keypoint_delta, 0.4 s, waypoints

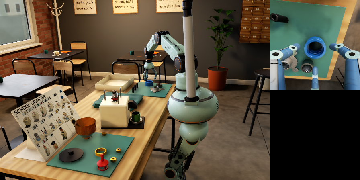R 112 655 2228, 0 100 0, 68 0 73, 89, tips 0 -53 147, 46 26 147, -45 26 147. Base. Camera 738, -1 33 94, 100 3 0

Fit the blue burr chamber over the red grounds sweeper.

R499542500503500504497500498t500500500i500500500m500501500
